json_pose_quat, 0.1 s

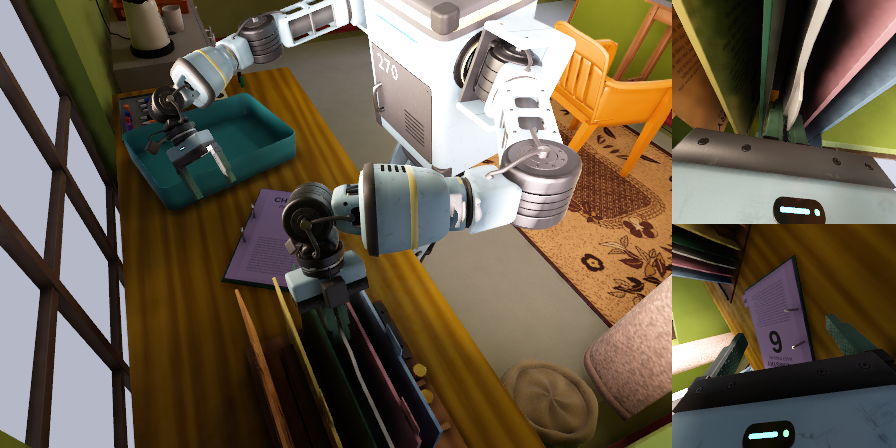R 586 -9 153, -21 64 -74, 65 -48 -59, 110. L 505 497 224, -2 45 -89, -100 6 5, 5. Base. Camera 664 774 813, -32 -61 -73, -90 44 2
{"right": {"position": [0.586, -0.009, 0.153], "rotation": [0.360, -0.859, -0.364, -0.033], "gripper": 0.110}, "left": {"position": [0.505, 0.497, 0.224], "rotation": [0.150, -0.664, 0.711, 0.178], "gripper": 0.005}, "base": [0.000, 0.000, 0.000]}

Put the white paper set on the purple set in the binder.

{"left": {"position": [0.506, 0.497, 0.242], "gripper": 0.000}}
